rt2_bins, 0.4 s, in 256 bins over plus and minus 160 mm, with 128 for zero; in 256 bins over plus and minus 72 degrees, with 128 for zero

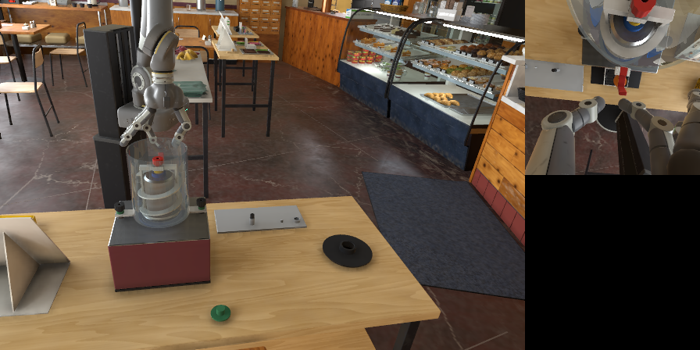R 317 -408 329, 4 -9 -100, -89 -46 0, 22, tips 0 -25 175, 30 122 159, 0 20 177, -30 122 159. Base. Camera 800 -1384 787, -16 87 -47, 97 21 6

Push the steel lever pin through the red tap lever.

0 182 188 136 134 110 167 212 128 128 129 128 129 128 128 129 128 128 129 127 128 128 128
